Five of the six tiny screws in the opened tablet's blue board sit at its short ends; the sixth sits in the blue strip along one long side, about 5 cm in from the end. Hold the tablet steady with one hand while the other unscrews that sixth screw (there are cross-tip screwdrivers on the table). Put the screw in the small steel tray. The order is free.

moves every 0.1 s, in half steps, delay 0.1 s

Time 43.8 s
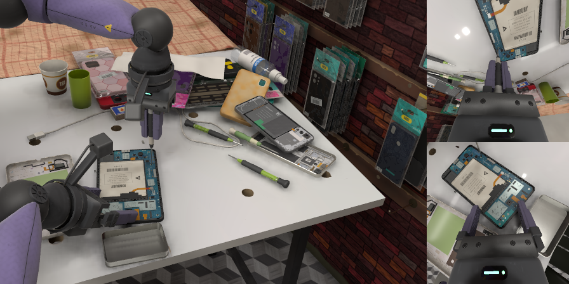C536 R470636390546559567582501443068e451609303 L481623418500600500401500516009e426570425

L496500500501396498500
L496500500501396498500
L496500500500394500500
L496500498500394500500
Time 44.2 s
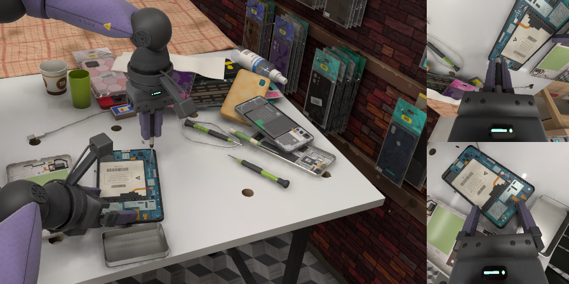C536 R470636390546559567582501443068e451609303 L481623418500600500419500441009e425568425

L496500498500396500500
L496500498501396498500
L496500498501396498500
L496500498500394500500
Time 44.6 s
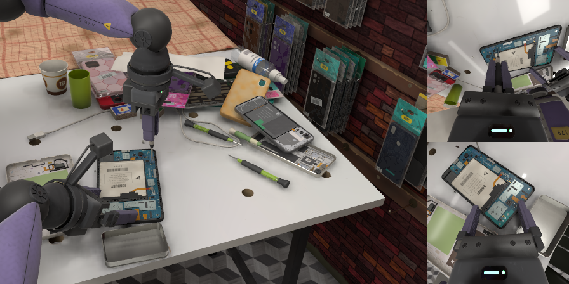C536 R470636390546559567582501443068e451609303 L481623418500600500486500401009e425567424

L496500498500394500500
L496500498500394500500
L496500498500394500500e502506496
L496500498500394500500
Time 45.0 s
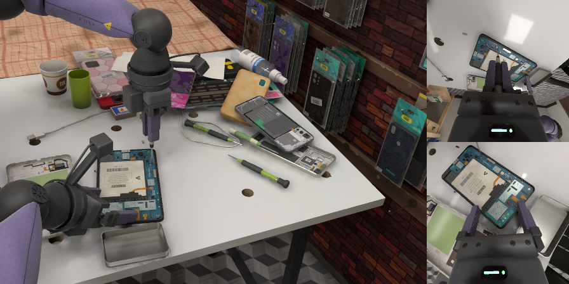C536 R470636390546559567582501443068e451609303 L481623418500600500562500422009e426566423

L497500501500396500500
L497500501500396500500e503510497
L498500499501394498500
R498514499 L497500501501394498500
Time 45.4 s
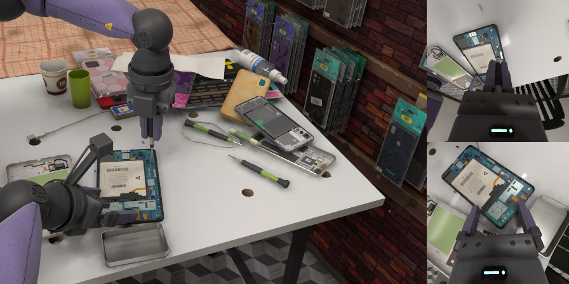C536 R470636390546559567582501443068e451609303 L481623418500600500599500490009e426566423

L497500501500396500500e503510497
L497500501500396500500
L497500501500394500500
L497500501500402500500
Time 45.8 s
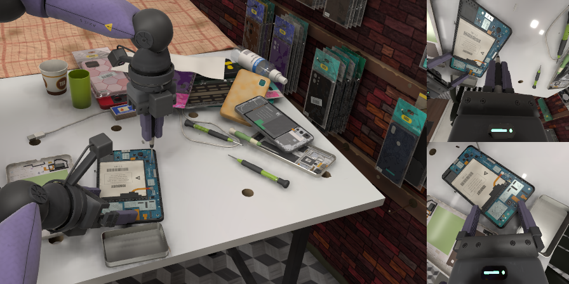C536 R470636390546558567582501443068e451609303 L481623418500600500576500564009e426566423

R500512500 L497500501500440500500
L496500500500478500500
hold
hold
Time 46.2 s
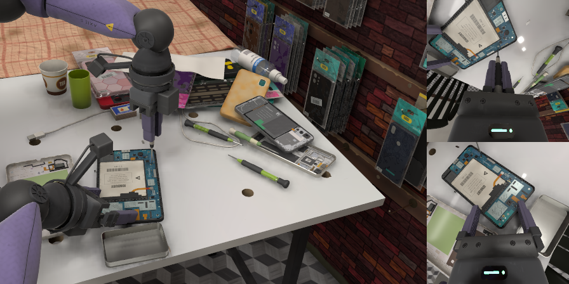C536 R470636390546559567582501443068e451609303 L482623418500600501547500588009e426566422

L496498500
L496494500500508500500
L496494500500546500500
L496496500500584500500
L496498498500602500500
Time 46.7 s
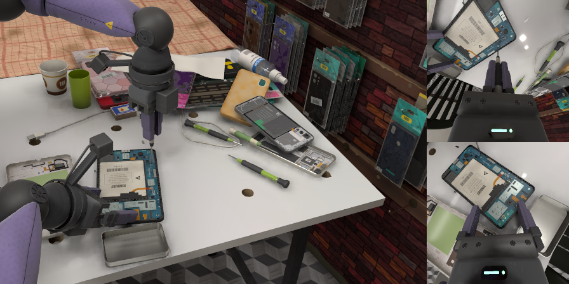C536 R470636390546559567582501443068e451609303 L481622418500600501560500580009e426566422

L496500498500604500500
L496500500500604500500
R498512499 L495498502500604500500
L494498499500604500500
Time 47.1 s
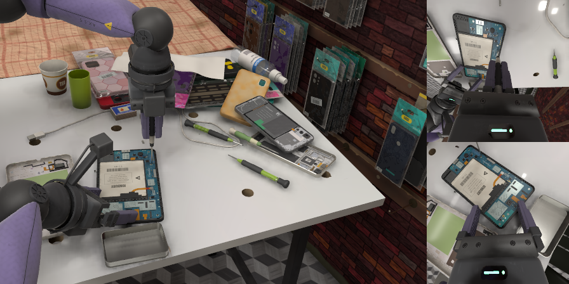C536 R470636390546559567582501443068e451609303 L481622417500600501599500514009e426567423

L494500499500604500500
L496500500500606500500
L495498502498606499500
L495498502500606500500
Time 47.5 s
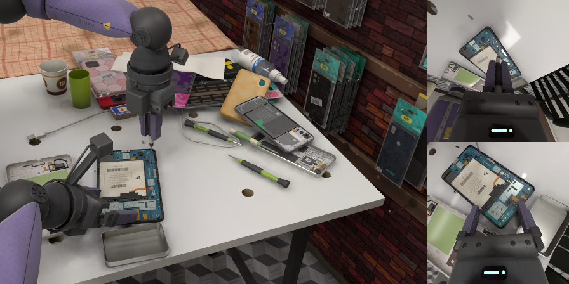C536 R470636390546559567582501443068e451609303 L481622417500600501579500439009e425568425

L496500500500606500500
L497500501500604500500
L497498503500604500500
L497498503500606500500
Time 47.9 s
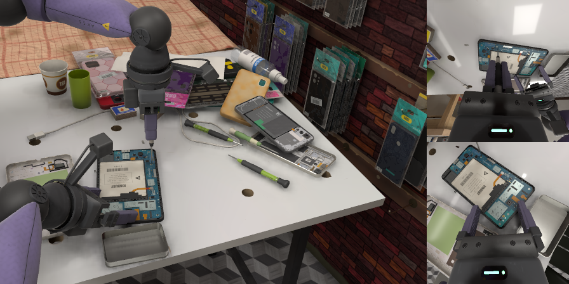C536 R470636390546559567582501443068e451609303 L481622418500600500511500401009e425569426

L497500501500606500500
L497500501500604500500
L496500500500604500500
L496500500500606500500
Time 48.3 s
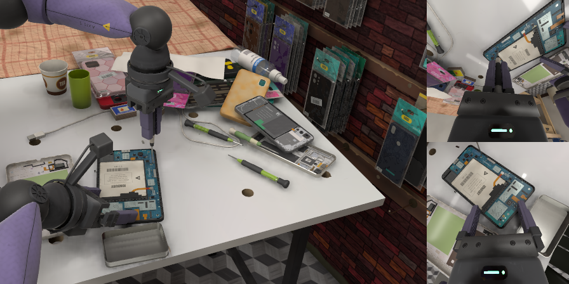C536 R470636390546559567582501443068e451609303 L481622418500600500436500423009e425571426

L497498501500606500500
L497500501500604500500
L498500499500606500500
L498500499500606500500e507502490
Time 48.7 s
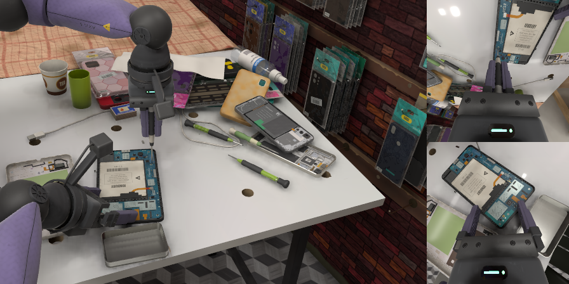C536 R470636390546559567582501443068e451609303 L481622418500600500400500492009e425572427

L498500499500598500500
L496500500500560500500
L496500500
L496498500500502500500
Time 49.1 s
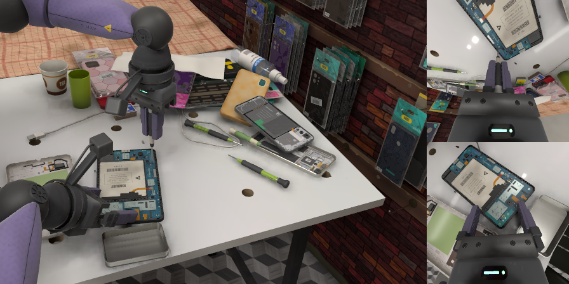C536 R470636390546559567582501443068e451609303 L481622418500600500417500555009e425572426

hold
hold
L497502501
hold
L493502501500502500500
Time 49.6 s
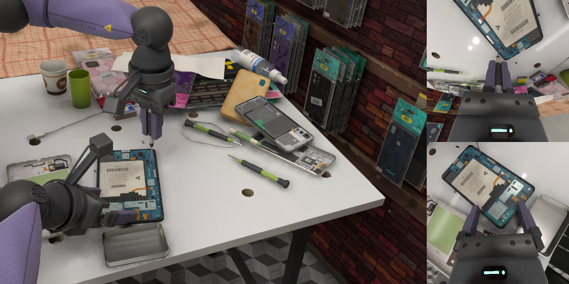C536 R470636390546559567582501443068e451609303 L481622418500600500417500556009e426572426

hold
L497498501
L500498500
L497500501
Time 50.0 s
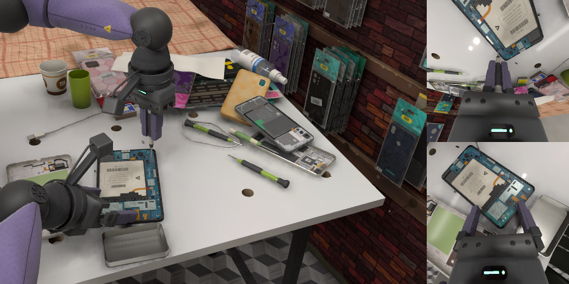C536 R470636390546559567582501443068e451609303 L481622418500600500418500557009e425572426

L493500501
L494500499
L495498497
L496498498
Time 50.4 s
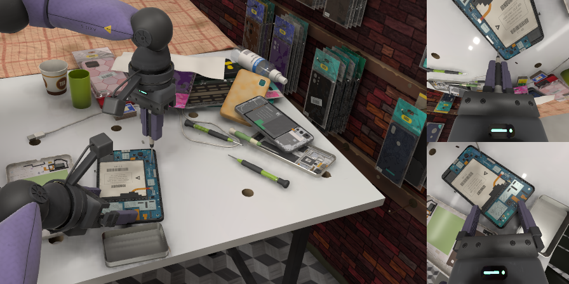C536 R470636390546559567582501443068e451609303 L481623418500600500418500557009e425572426

L498500504
L497500503
hold
hold
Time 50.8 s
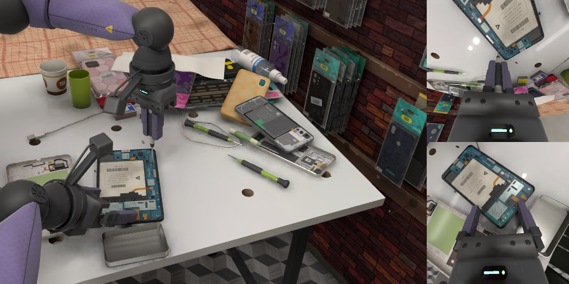C536 R470636390546559567582501443068e451609303 L482623419500600500418500557009e426572426

L496500500500454500500
L496502500500410500500
L496502500500396500500
L496502500500396500500
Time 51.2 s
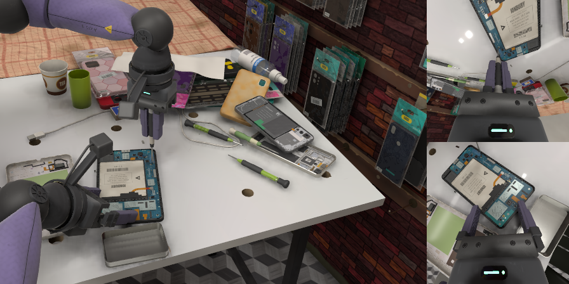C536 R470636390546559567582501443068e451609303 L481623419500600500404500526009e426572426

L494502499500396500500
L494502499500394500500
L494502499500394500500
L496502500500396500500
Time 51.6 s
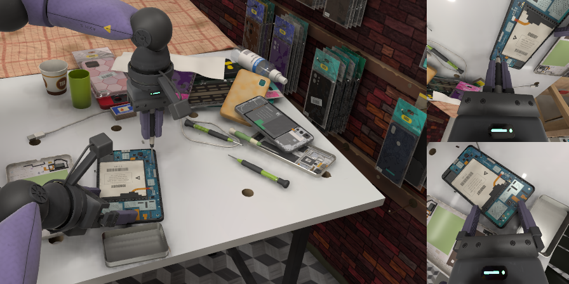C536 R470636390546559567582501443068e451609303 L481623418500600500414500449009e425571426

L496502500500396500500e503494493
L496502500500394500500
L496502498502394501500
L496502498502396501500
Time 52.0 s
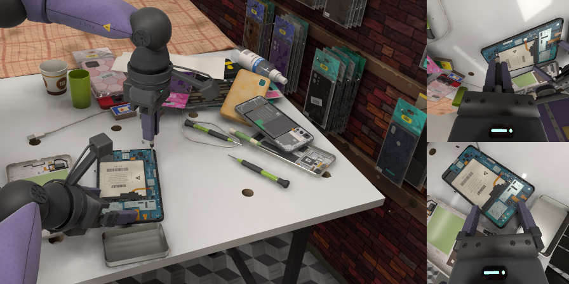C536 R470636390546558567582501443068e451609303 L481623418500600499477500403009e425570426

L496502498500396500500
L496502498500394500500
L496502498500394500500
L496502498500396500500
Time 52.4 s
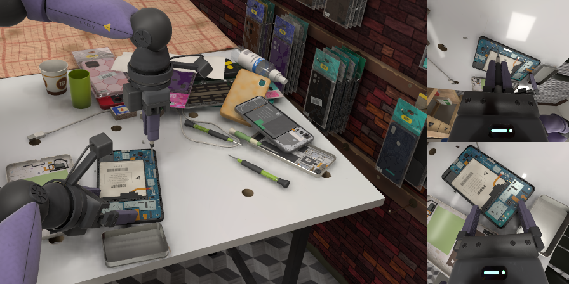C536 R470636390546559567582501443068e451609303 L481623418500600500554500416009e425569425

L496502498500396500500
L496502498500394500500
L498502499500394500500
L497502501500394500500
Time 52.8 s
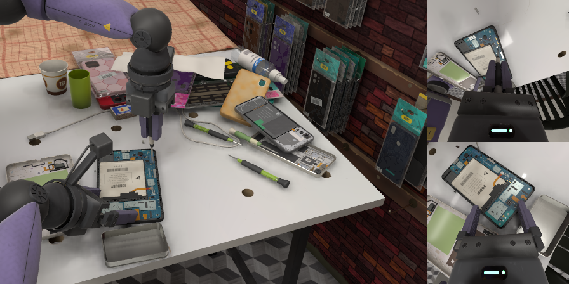C536 R470636390546559567582501443068e451609303 L481623418500600500598500480009e425568425

L497502501500396500500
L497502501500396500500
Re500504504 L497502501500394500500e504496486
L496502500500402500500
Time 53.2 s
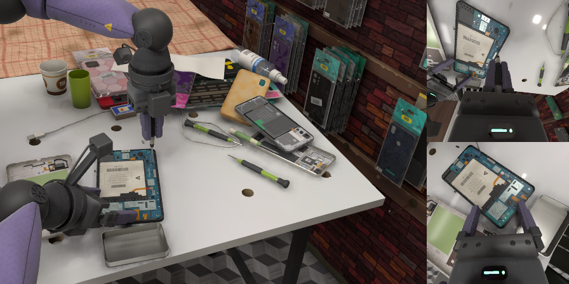C536 R470636390546559567582501443068e451609303 L482623418500600500583500556009e426567424

L496502500500440500500
hold
L496502500499496502500
hold
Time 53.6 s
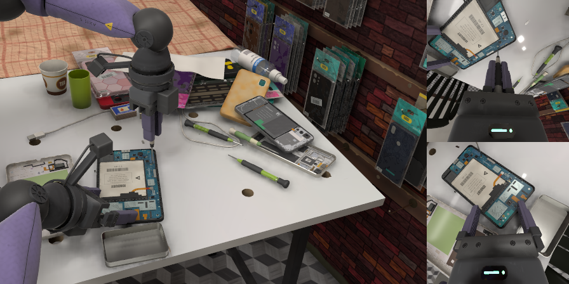C536 R470636390546559567582501443068e451609303 L482623418500600500548499588009e426566423

L496502500500502500500
hold
hold
L496498498
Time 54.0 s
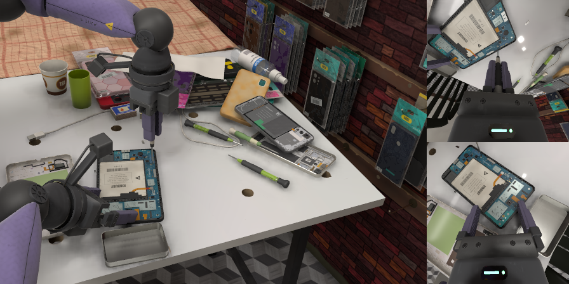C536 R470636390546559567582501443068e451609303 L482623418500600500547500588009e426566422

L496494498500508500500
L494494499500546500500
L494496499500586500500
L496500500500602500500
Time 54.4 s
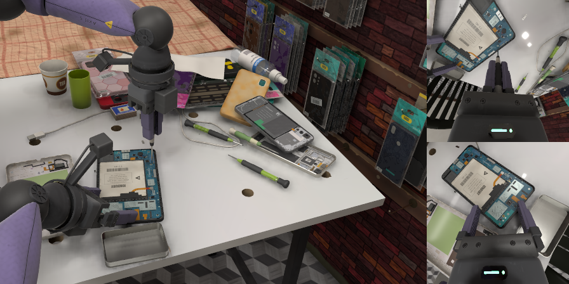C536 R470636390546559567582501443068e451609303 L481622418500600500567500574009e426566423

L496500500500604500500
L496498500500604500500
L494498499500604500500
L494500499500604500500
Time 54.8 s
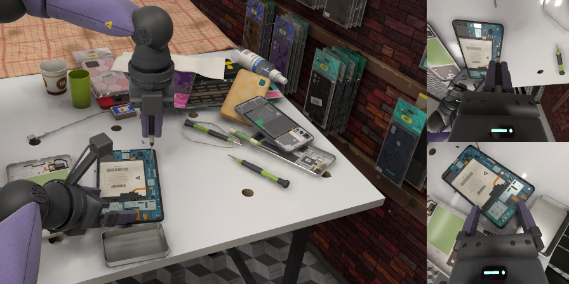C536 R470636390546559567582501443068e451609303 L481622418500600500600500504009e426567424

L496500500501606498500
L496500500501606498500
L496498500500604500500
L496498500500604500500
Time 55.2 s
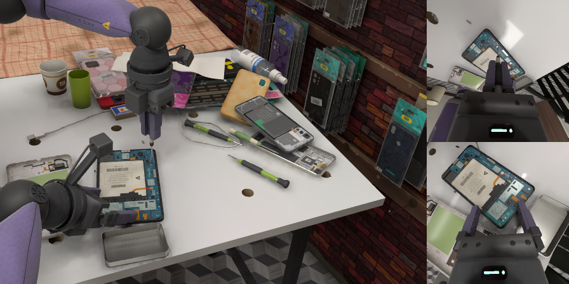C536 R470636390546559567582501443068e451609303 L481622418500600500572500431009e425568425

L495500502500604500500
L497500503500604500500
L497498501500606500500
L496500500500606500500
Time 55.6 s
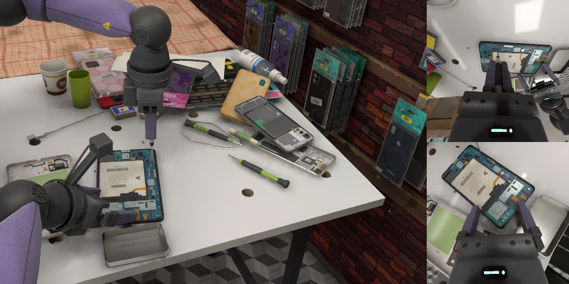C536 R470636390546559567582501443068e451609303 L481622418500600500501500400009e425569426

L495500502500604500500
L497500503500604500500
L497498501500606500500
L498498499500606500500
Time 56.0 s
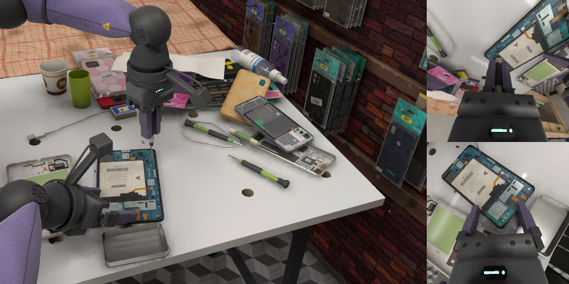C536 R470636390546559567582501443068e451609303 L481622419500600500429500430009e425571427

L497500501500606500500
L497500501500604500500
L497500501500604500500
L498500499500606500500e507502490
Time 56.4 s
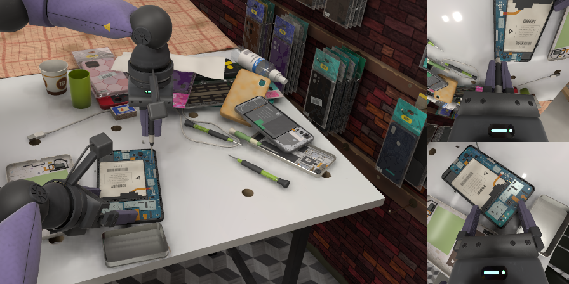C536 R470636390546559567582501443068e451609303 L481622419500600500400500502009e425572427

L498500499502598501500
L498500499500560500500
L496500500500522500500
hold
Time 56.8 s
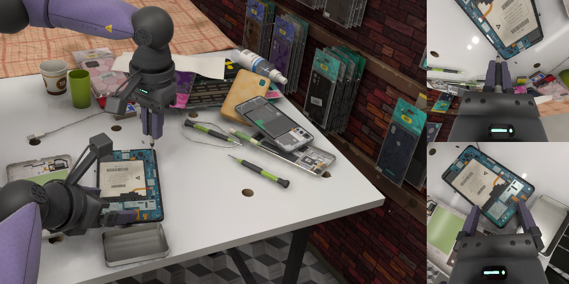C536 R470636390546559567582501443068e451609303 L482622418500600500417500556009e426572426

hold
L496500500
L496502498
L496502498
L495500497
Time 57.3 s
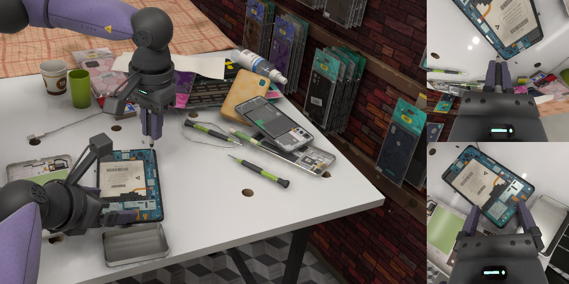C536 R470636390546559567582501443068e451609303 L481622418500600500418500557009e426572426

L498500499
L499500502
L497500503
L491500500
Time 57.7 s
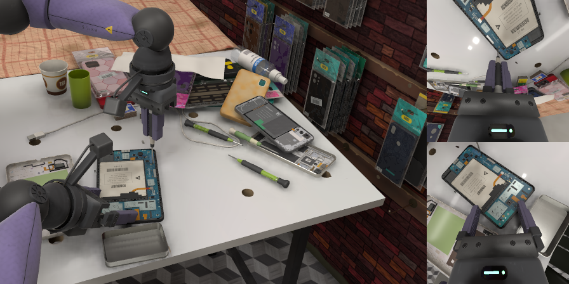C536 R470636390546559567582501443068e451609303 L482623418500600500418500557009e426572425

L495500497
L499500497
L497500501
L494500504
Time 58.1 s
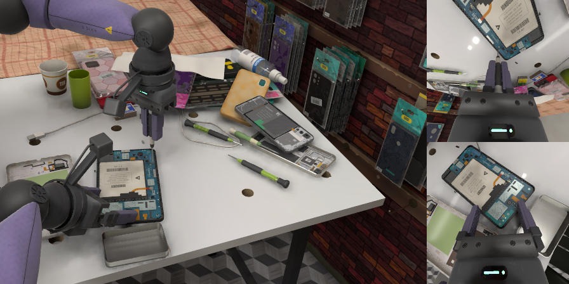C536 R470636390546559567582501443068e451609303 L482623418500600500418499557009e426572425

hold
L496498500
hold
L496500498
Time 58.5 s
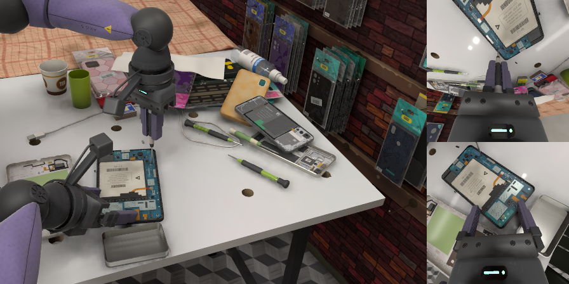C536 R470636390546559567582501443068e451609303 L481622418500600500418500557009e425572426

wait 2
L496500498
hold
L497498501
L497498503
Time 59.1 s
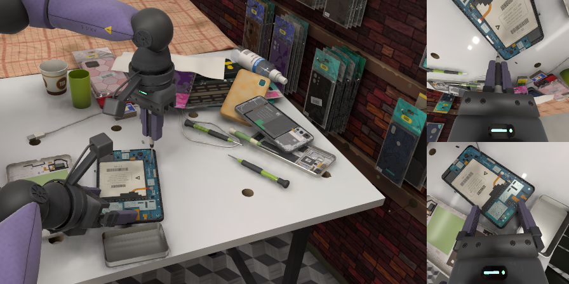C536 R470636390546559567582501443068e451609303 L481623418500600501417500557009e426572426

L494500499
L493500497
L496500498
L499500502
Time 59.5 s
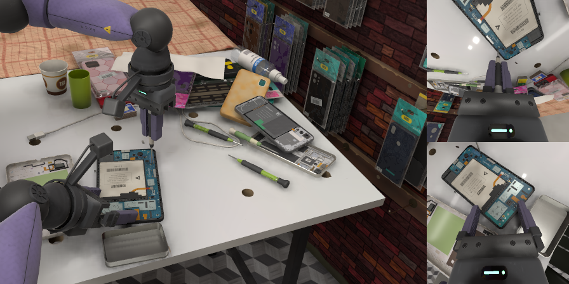C536 R470636390546559567582501443068e451609303 L481623418500600501417500556009e425572426

L497500503
L491500500
L494500499
hold
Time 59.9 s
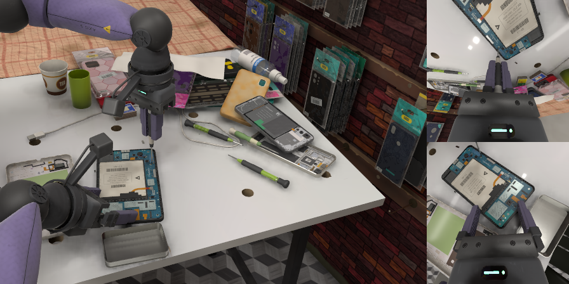C536 R470636390546559567582501443068e451609303 L481623418501600500417500556009e425572426

hold
hold
L498498499
L500498500
L497500501
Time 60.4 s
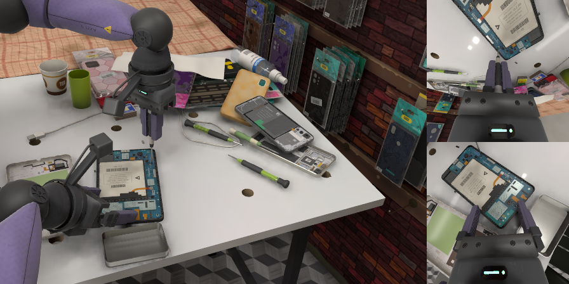C536 R470636390546559567582501443068e451609303 L481622418500600500418500557009e426572426

L492500503
L492498498
L497500497
L498500499
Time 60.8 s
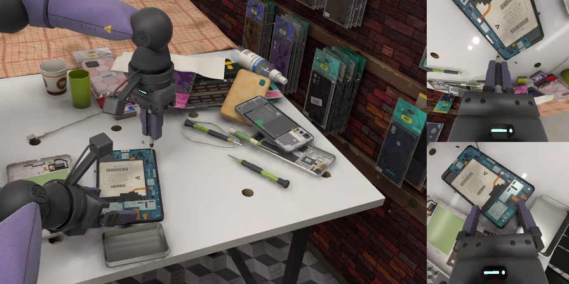C536 R470636390546559567582501443068e451609303 L481622418500600500417500556009e425572426

L496498505
L495500502
L493500497
L495498497
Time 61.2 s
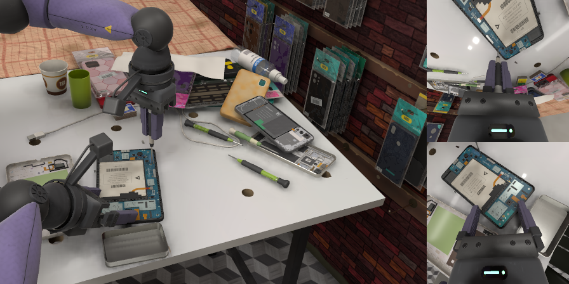C536 R470636390546559567582501443068e451609303 L481623419500600500418500557009e425572426

L497500501
L497500501
hold
hold
